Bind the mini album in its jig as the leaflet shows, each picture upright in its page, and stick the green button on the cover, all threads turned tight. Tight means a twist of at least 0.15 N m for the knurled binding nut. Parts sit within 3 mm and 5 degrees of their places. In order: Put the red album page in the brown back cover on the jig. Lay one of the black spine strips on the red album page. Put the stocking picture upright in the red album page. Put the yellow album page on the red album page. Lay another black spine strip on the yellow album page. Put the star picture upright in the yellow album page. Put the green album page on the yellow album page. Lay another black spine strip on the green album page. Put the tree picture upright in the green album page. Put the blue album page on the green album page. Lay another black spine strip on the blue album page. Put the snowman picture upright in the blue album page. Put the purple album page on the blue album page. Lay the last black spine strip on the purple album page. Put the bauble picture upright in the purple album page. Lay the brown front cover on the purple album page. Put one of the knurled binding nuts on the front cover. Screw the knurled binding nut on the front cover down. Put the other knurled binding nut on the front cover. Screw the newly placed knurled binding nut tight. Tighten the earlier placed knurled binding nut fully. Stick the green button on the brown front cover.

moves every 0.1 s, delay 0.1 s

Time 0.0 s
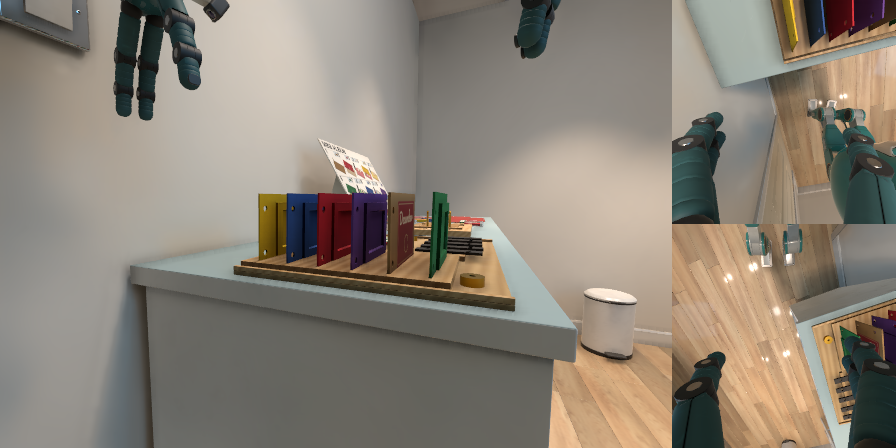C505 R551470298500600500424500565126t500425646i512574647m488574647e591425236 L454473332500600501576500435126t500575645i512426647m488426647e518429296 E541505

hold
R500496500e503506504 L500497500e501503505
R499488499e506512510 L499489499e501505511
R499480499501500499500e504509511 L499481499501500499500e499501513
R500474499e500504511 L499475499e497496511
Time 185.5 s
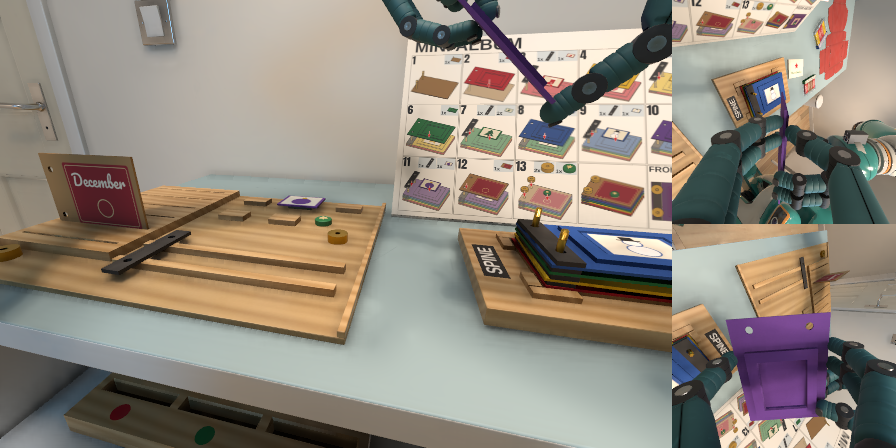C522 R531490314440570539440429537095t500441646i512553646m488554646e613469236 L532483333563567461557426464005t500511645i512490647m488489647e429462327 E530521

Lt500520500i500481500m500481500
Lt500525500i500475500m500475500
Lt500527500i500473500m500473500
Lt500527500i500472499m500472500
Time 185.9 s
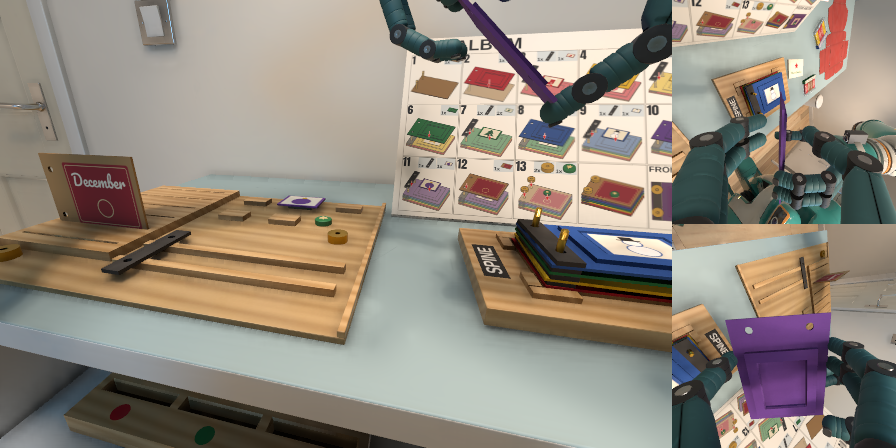C522 R531490314440570539440429537095t500441646i512553646m488554646e613469236 L532483333563567461557426464047t500533646i512469647m488469647e429462327 E530521

Lt500526500i500472499m500473500
Lt500519499
Lt500510499m500490499
Lt500504500
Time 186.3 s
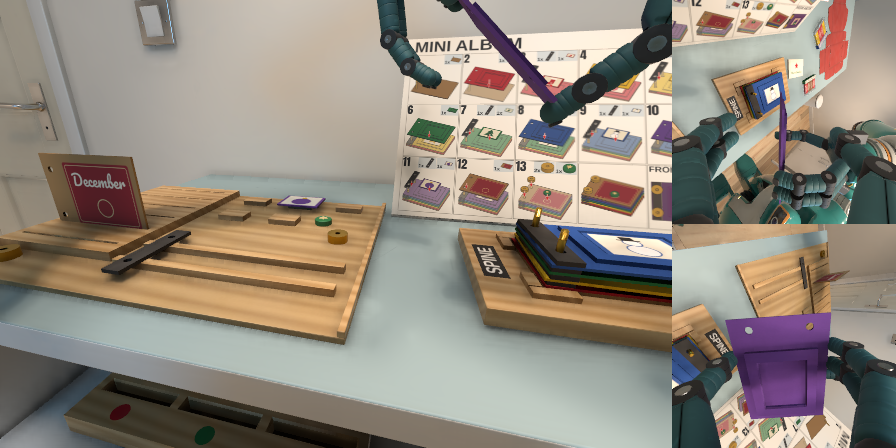C522 R531490314440570539440429537095t500441646i512553646m488554646e613469236 L532483333563567461557426464108t500563645i512438647m488439647e429462327 E530521

Li500499500
hold
hold
L500500501
R501501500499501500500 L497497502
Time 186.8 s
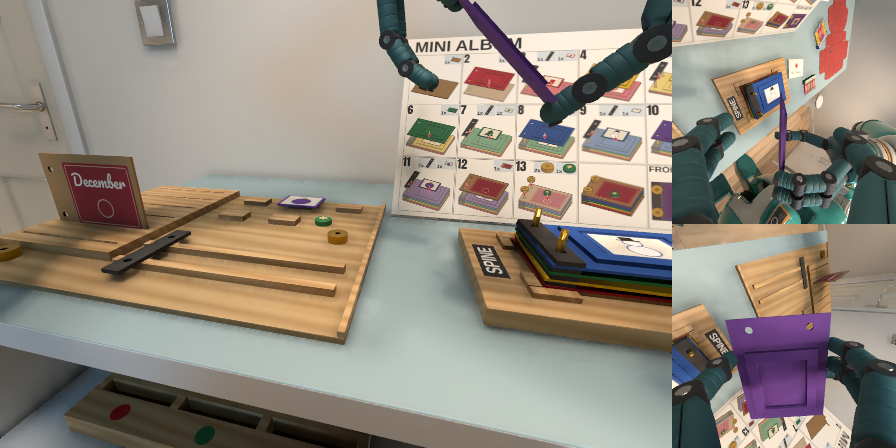C522 R531490314440570539440429537095t500441646i512553646m488554646e613469236 L532483333563567461557426464110t500564646i512437647m488437647e429462327 E530521

R502502500498503500500 L493494504
R505504500497506499500e502492498 L484493505502503501500
R507506499495509498500 L475495505504506502500e487492496
R509507499493511497500 L469501501507510503500
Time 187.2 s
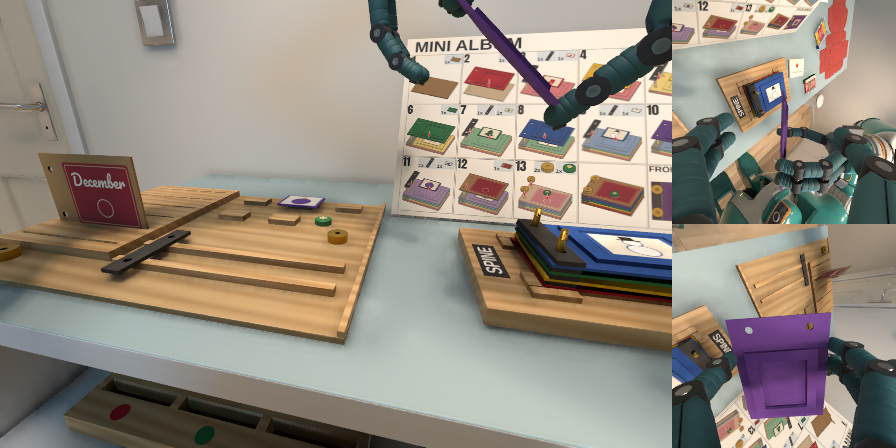C522 R533491314443572540442431543095t500441646i512553646m488554646e614467235 L527481335561569460556427461110t500565646i512437647m488437647e426460326 E530521

R511508500491513496500 L467508498509513503500
R512511500490515496500 L468514497510514504500
R512510500491515496500 L468514496510514504500
R512510499491514497500 L468513495510514505500
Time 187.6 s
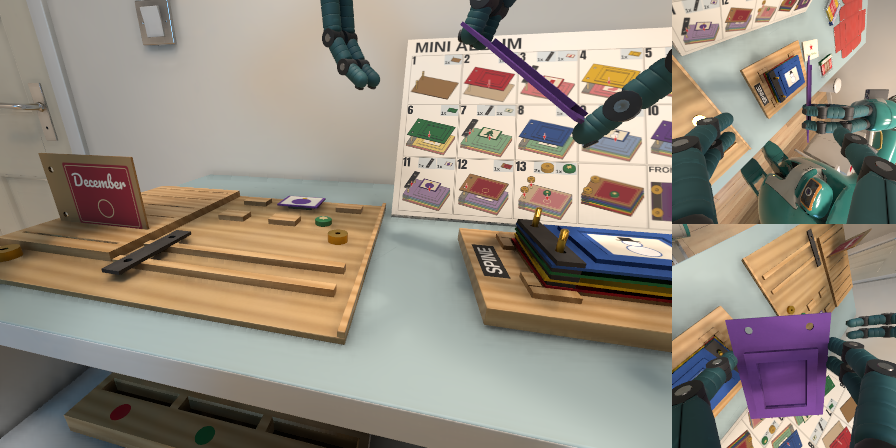C522 R538496314456580540450441563095t500441646i512553646m488554646e613463235 L512485334550577459550436442110t500565646i512437647m488437647e419459324 E530521

R512510499491514497500 L468514495510515505500
R512509500491515496500 L469514496510515504500
R511510500491515496500 L469515496510514504500
R511509500491514496500 L468515496511514505500
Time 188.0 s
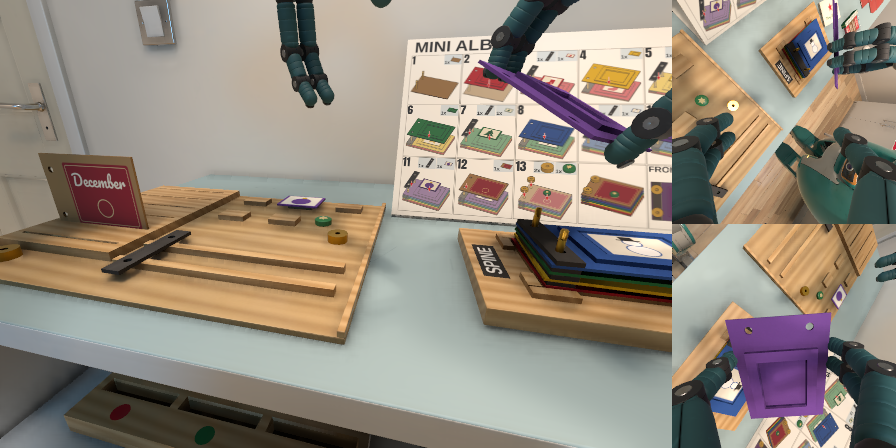C522 R543500313467587537461452578095t500441646i512553646m488554646e612461236 L500490332538584461540447425110t500565646i512437647m488437647e413459322 E530521

R512510500490515496500 L468514495511514505500
R512510501490515496500 L469514495510514504500
R512510501491514497500 L468514495510514504500
R512510500491514497500 L468514495510514505500
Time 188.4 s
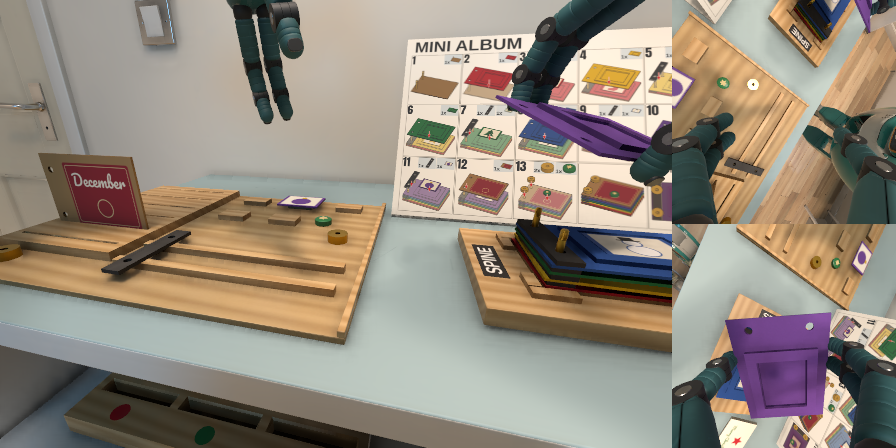C522 R549505313481594529480468592095t500441646i512553646m488554646e609458240 L483497330523592470523464409110t500565646i512437647m488437647e402456316 E530521

R512510500491515496500 L469514495510514505500
R511510500491515496500 L469514495510514504500
R512510500491514496500 L468514495510514504500
R512510501491514496500e491496509 L468514495510514505500
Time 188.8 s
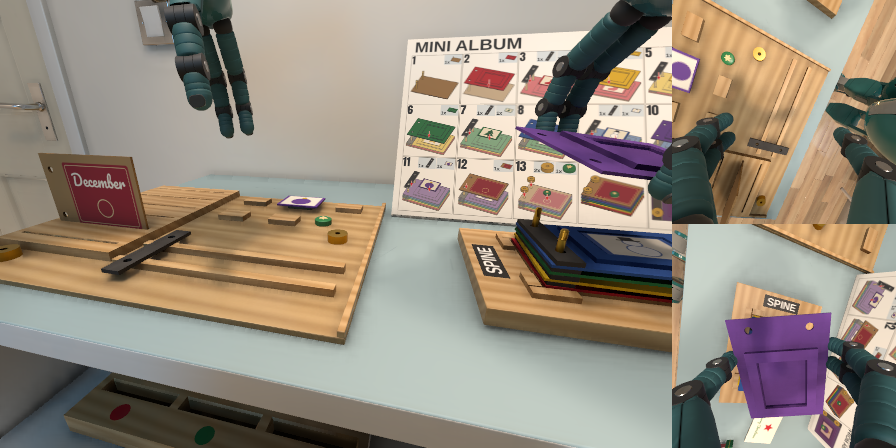C522 R555509313492598519500481598095t500441646i512553646m488554646e606457244 L469504328512597481504480402110t500564646i512437647m488437647e393453308 E530521

R512510501491514497500 L468515495510514505500
R510508500492512497500 L468518495510514504500
R508507500494510497500 L470522495509514504500
R505505500496507498500 L476526496507511503500
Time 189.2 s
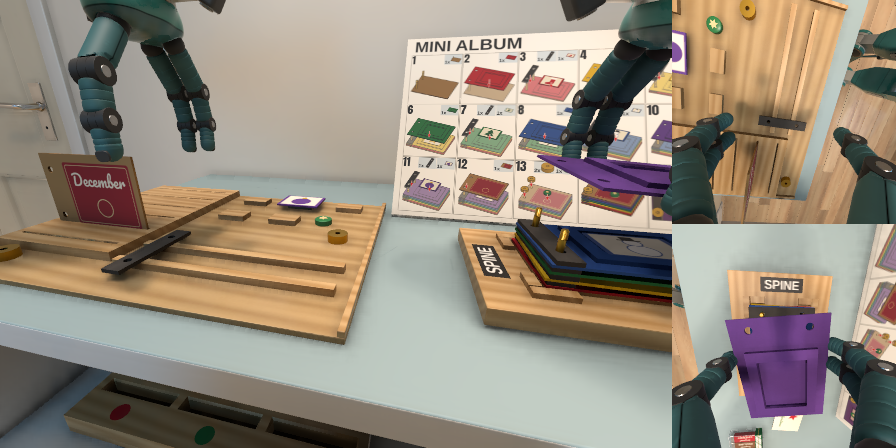C522 R560513313499600507519493598095t500441646i512553646m488554646e603457247 L455511326503600494484494402110t500564646i512437647m488437647e385446298 E530521

R503503500497504499500 L484527498505507502500
R502501501 L492521499503503501500
L498514500
L500507500
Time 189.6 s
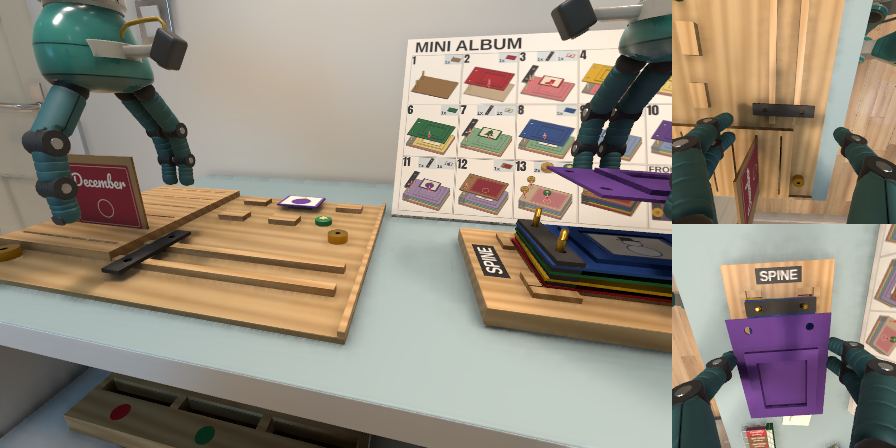C522 R561515313501600503524497597095t500441646i512553646m488554646e602457248 L449521325500600500475500403110t500564646i512437647m488437647e383445295 E530521

hold
hold
R497504501499500499500
R494509502499501498500
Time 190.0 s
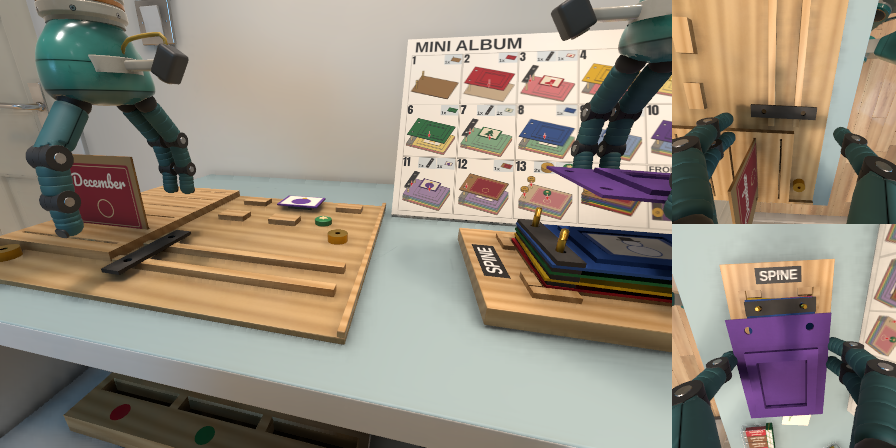C522 R561515313501600504524496597095t500441646i512553646m488554646e602457248 L449522325500600500475500403110t500564646i512437647m488437647e383445295 E530521

R491515504498502498500
R491519505498502498500
R493517503498501498500
R497512501
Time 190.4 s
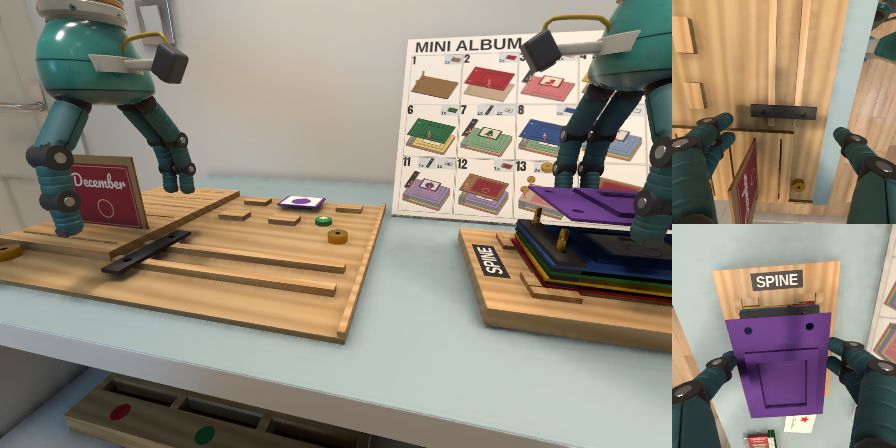C522 R557522315504600500526499597095t500441646i512553646m488554646e597461253 L449522325500600500475500403110t500564646i512437647m488437647e383445295 E530521

R500509500
R501507500
R500505500
R500504500
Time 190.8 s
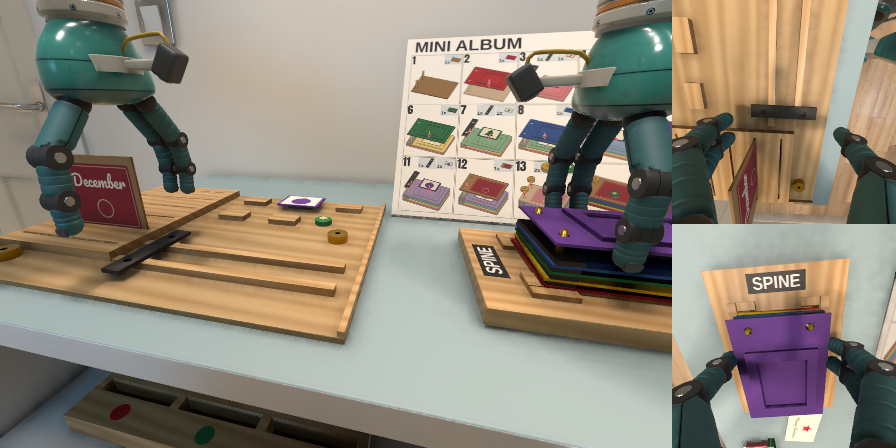C522 R557525315505600500526499596095t500441646i512553646m488554646e597463253 L449522325500600500475500403110t500564646i512437647m488437647e383445295 E530521

hold
hold
hold
R500501500 L501503500
R500503500 L501508500
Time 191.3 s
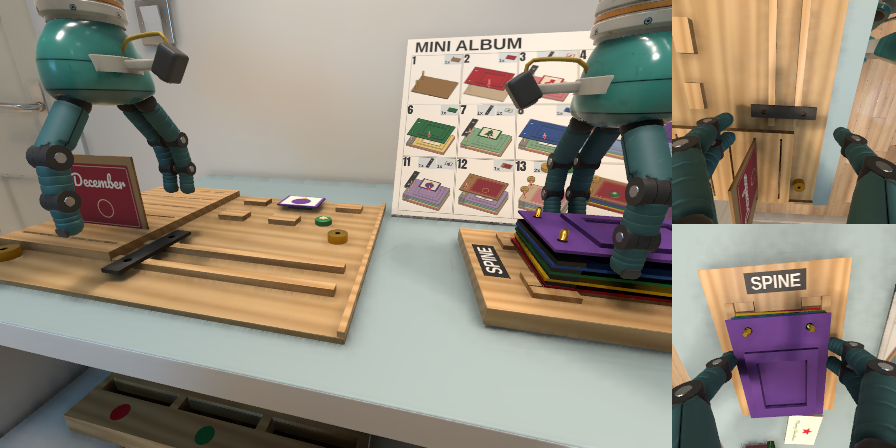C522 R557526315505600500526499597095t500441646i512553646m488554646e597463253 L449522325500600500475500403110t500564646i512437647m488437647e383445295 E530521

R500504500 L502514500
R500503500 L502519500
R499502500 L502522499
L502521500
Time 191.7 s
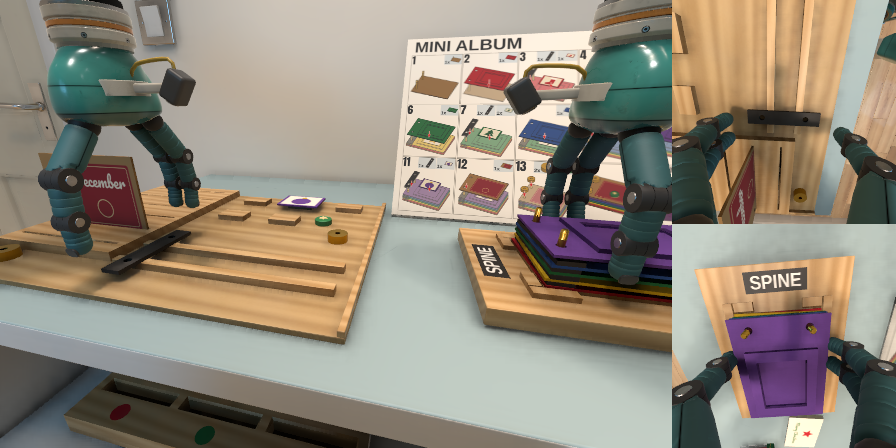C522 R557527315505600500526499596095t500441646i512553646m488554646e597464253 L450529325500600500475500403110t500564646i512437647m488437647e384449298 E530521

R500500500 L500516500
L500510500
L500505500
hold
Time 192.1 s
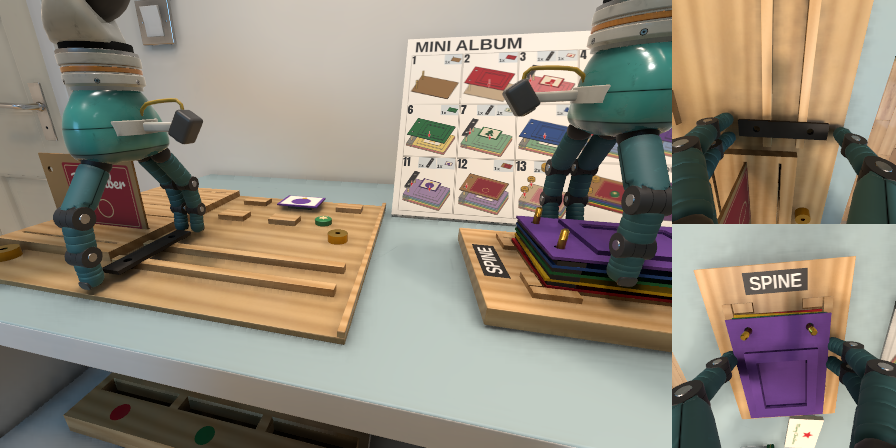C522 R557527315505600500526499597095t500441646i512553646m488554646e597464253 L450535324500600500475500403110t500564646i512437647m488437647e385451300 E530521

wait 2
Rt500504501i500497501m500496501 Lt500494500i500509500m500508500
Rt500501500i500500501m500500501 Li500511500m500510500
Rt500499500i500501500m500502500 Li500505500m500505500
Rt500497500i500503500m500503500 Li500504500m500504500
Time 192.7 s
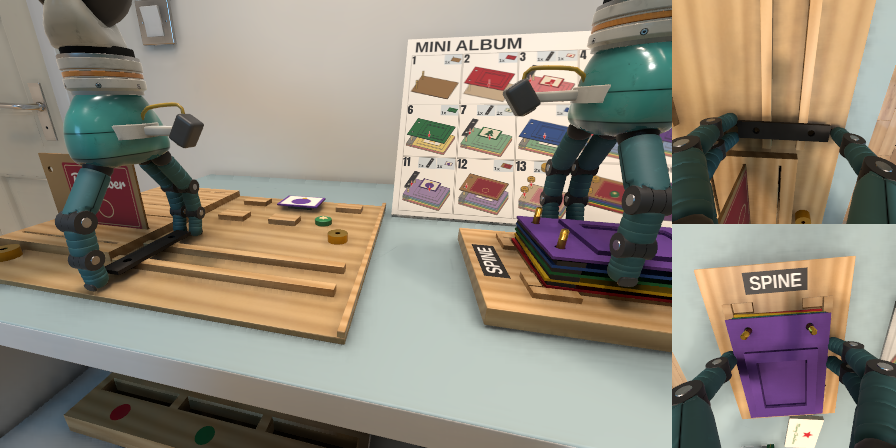C522 R557527315505600500526499597097t500440646i512554647m488555647e597464253 L450535325500600500475500403098t500560646i512445647m488445647e385451300 E530521

Rt500496500i500504500m500504500 Lt500500501i500502500m500502500
Rt500493500i500509500m500508500 Lt500496501i500505501m500505501
Rt500496500i500509500m500508500 Lt500492501i500507501m500506501
hold
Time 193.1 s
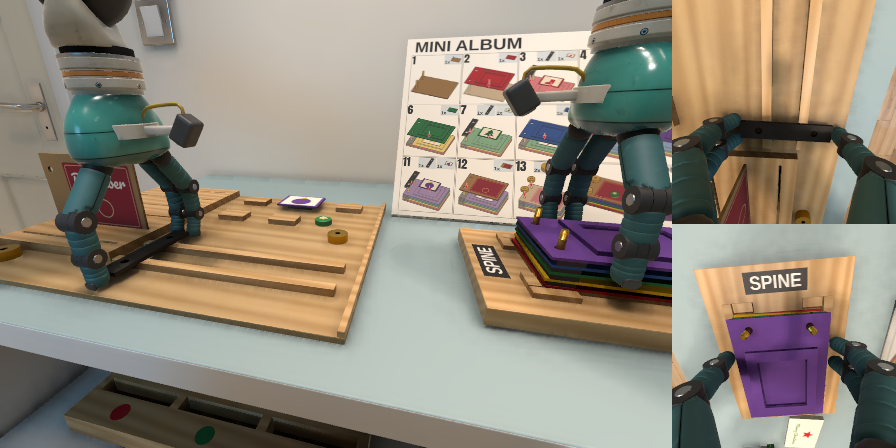C522 R557527315505600500526499596110t500434645i512561647m488561647e597464253 L450535325500600500475500403097t500560646i512446647m488446647e385451300 E530521

Lt500490500i500509500m500507500
Lm500508500
R500498500 L500497500t500490501
R500493500t500501500 L500493500
R500485499e501488498 L500484500
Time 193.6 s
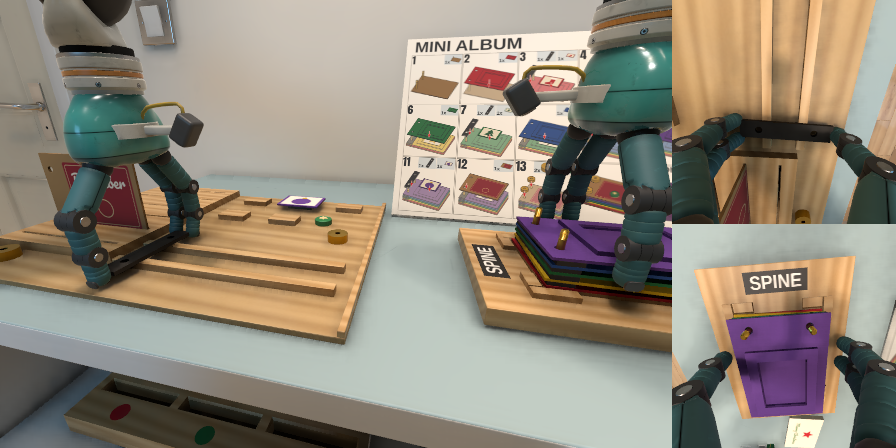C522 R557527315505600500526499597114t500433645i512565647m488565647e597463253 L450534325500600500475500403095t500559645i512447647m488448647e385450299 E530521

R501476498500499500500 L500474499
R506469491500497500500 L506466499
R512468479500493501500 L516461498
R519472469500490501500 L529467497e514508519
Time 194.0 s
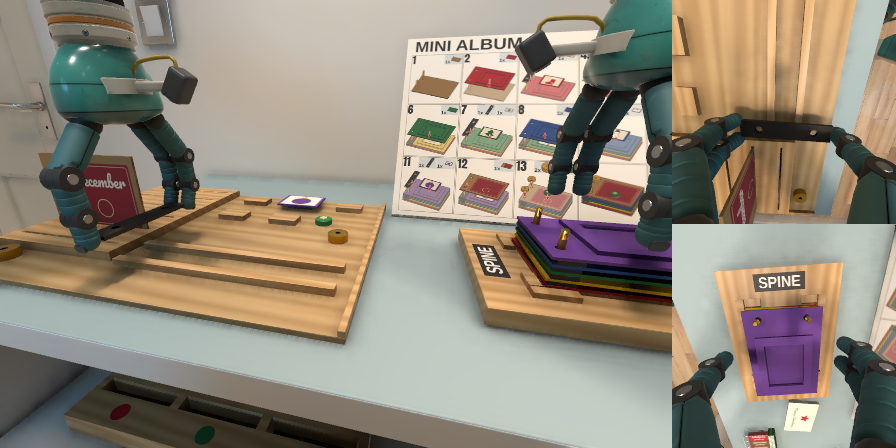C522 R558517313505600500524499597113t500434645i512565647m488565647e598458251 L451524324500600500475500403095t500559646i512447647m488448647e384447297 E530521

R523477462499489501500 L542479496
R524482460499488501500 L550490496
R525485459499487501500 L552497496
R525486458499487502500e525491457 L553500496
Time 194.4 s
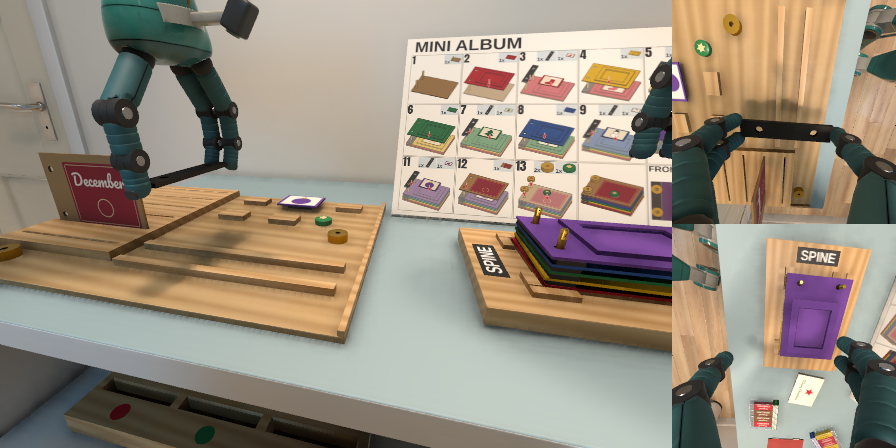C522 R569506296503600501505499600113t500434645i512565647m488565647e614452232 L470514323500600500475500403095t500559646i512447647m488448647e400457314 E530521

R525486458499487502500 L553501495
R522488462499488501500 L552502494499500499500
R518490468499490501500 L552502495
R514492477499493501500 L552502496
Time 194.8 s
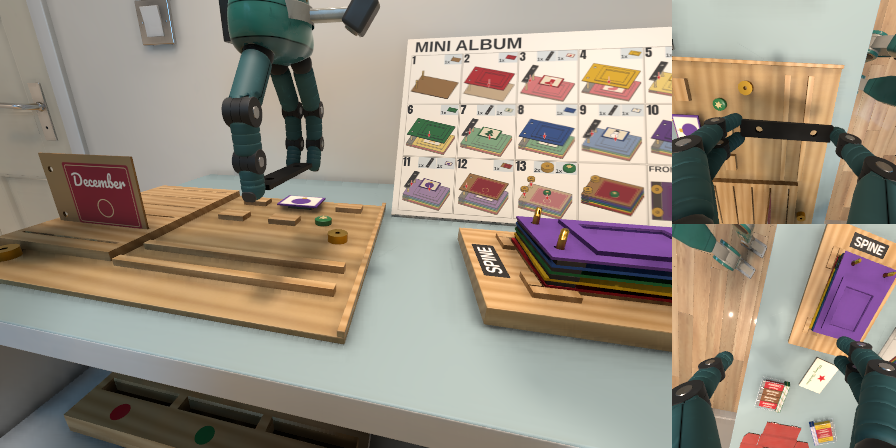C522 R578501280501600501488499599113t500434645i512565647m488565647e620449218 L490515321500600500475500403095t500559646i512447647m488448647e417464324 E530521

R509495486499496500500 L552502496e554505510
R505498492499497500500 L552502495
L552501495
L552502496
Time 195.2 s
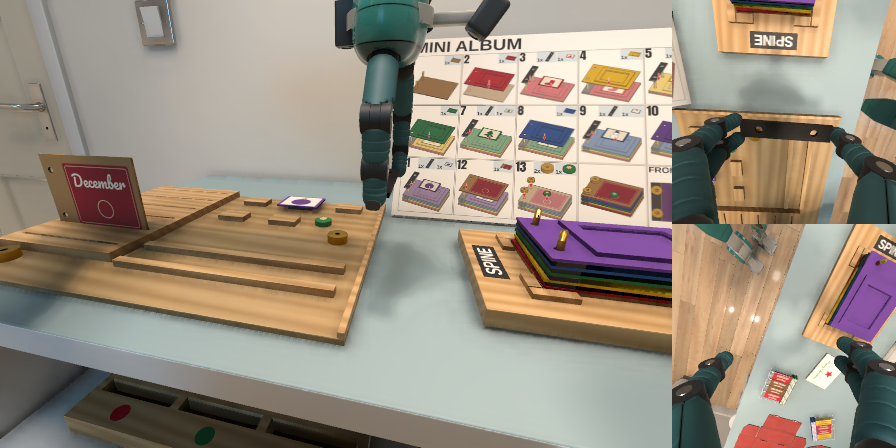C522 R582499272500600500480500598113t500434645i512565647m488565647e623449209 L516516319500600500475500403095t500559646i512447647m488448647e447468329 E530521

L551502496500500500500
L546502496
L540501496
L530500497
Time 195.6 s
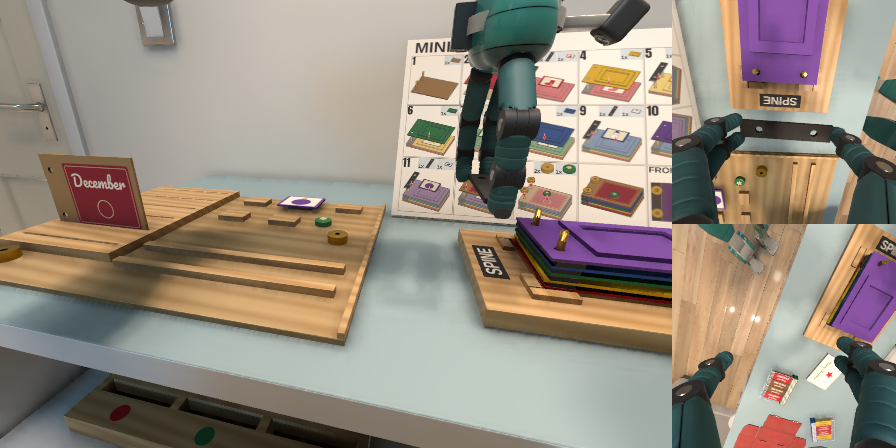C522 R582499272500600500480500598113t500434645i512565647m488565647e623449209 L538517318499600499475499403095t500559646i512447647m488448647e467468326 E530521

L519501498
L510501500
hold
L500500500
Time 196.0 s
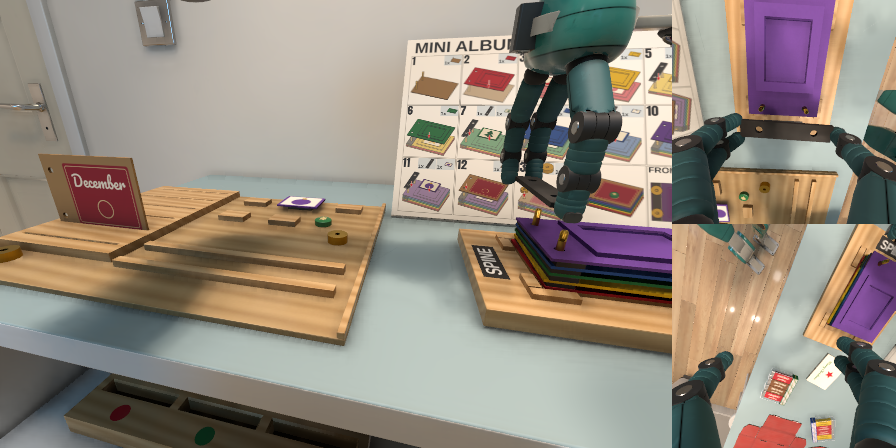C522 R582499272500600500480500598113t500434645i512565647m488565647e623449209 L545517317500600500475500403095t500559646i512447647m488448647e472468324 E530521

hold
hold
L500500500
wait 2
L503503500500499500500
L505508500
L507513499501499500500
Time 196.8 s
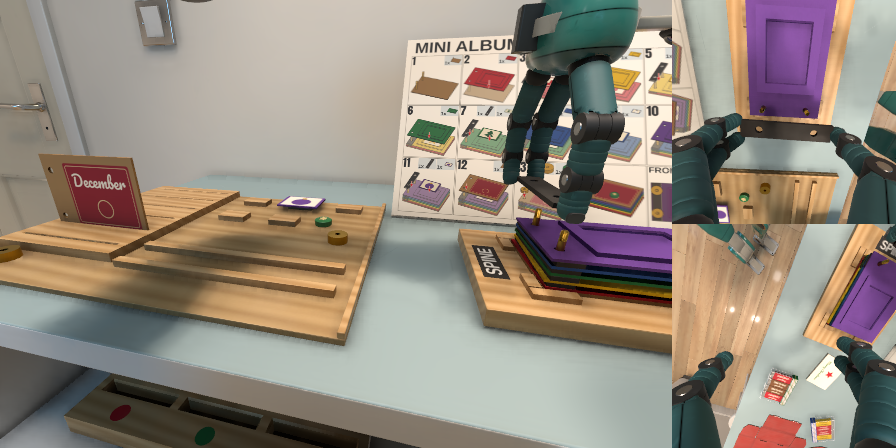C522 R582499272500600500480500598113t500434645i512565647m488565647e623449209 L546517317500600500475500403095t500559646i512447647m488448647e473469324 E530521

L507515500501499500500
L505512500
L502509500
L500507500
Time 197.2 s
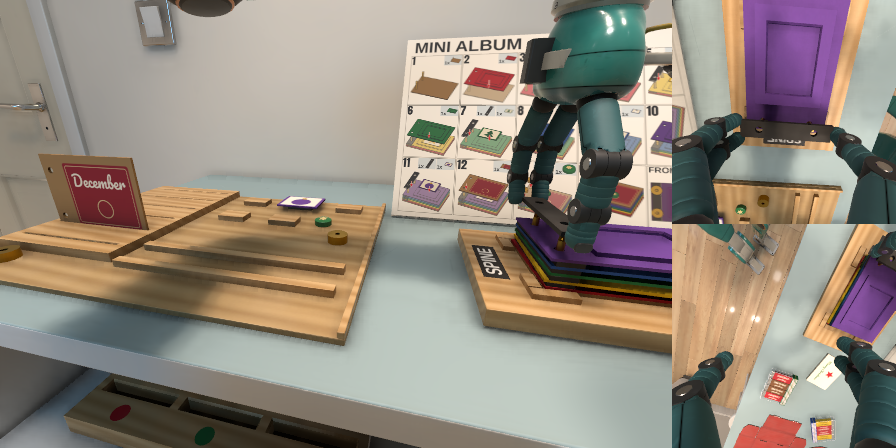C522 R582499272500600500480500598113t500434645i512565647m488565647e623449209 L548523317500600501476501403095t500559646i512447647m488448647e475472323 E530521

L500506500
L500505500
L500504500
L500502500
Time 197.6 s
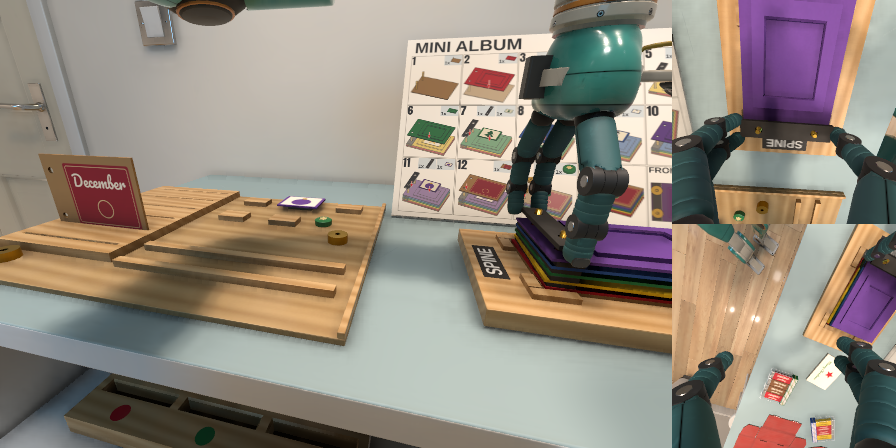C522 R582499272500600500480500598113t500434645i512565647m488565647e623449209 L548526317500600501476501403095t500559646i512447647m488448647e475473323 E530521

hold
hold
L500501500
L500502500
L500502500
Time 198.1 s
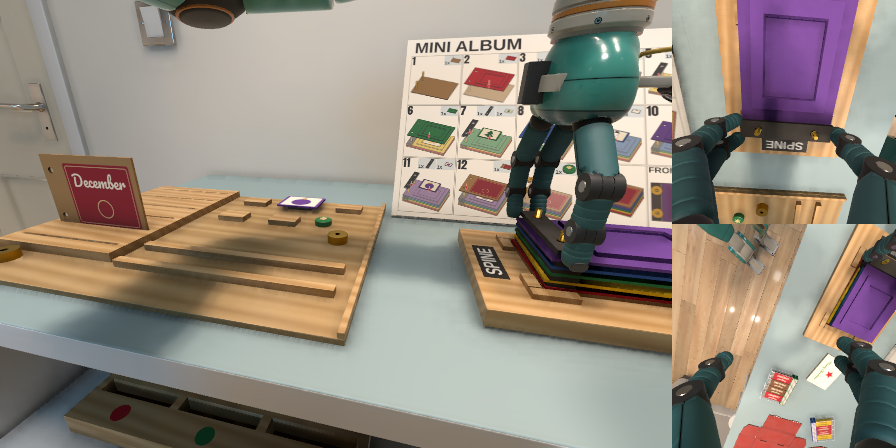C522 R582499272500600500480500598113t500434645i512565647m488565647e623449209 L548527317500600501476501403095t500559646i512447647m488448647e475474323 E530521

hold
hold
Lt500495500i500504500m500503500
Lt500501500i500501500m500500501
